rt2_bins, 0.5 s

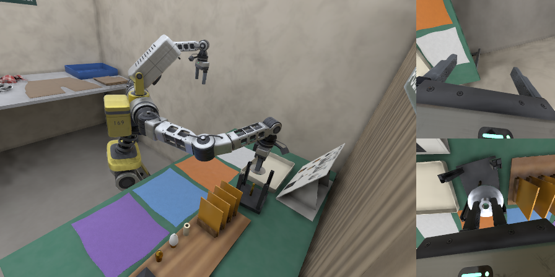R 482 -501 1045, 0 0 -100, -80 -60 0, 23. L 453 190 1242, 0 0 -100, 0 100 0, 110. Base. Camera -99 -1059 1596, 41 76 -50, 91 -41 13

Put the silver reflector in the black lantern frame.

0 140 135 128 128 128 128 216 128 128 128 128 128 128 0 128 128 128
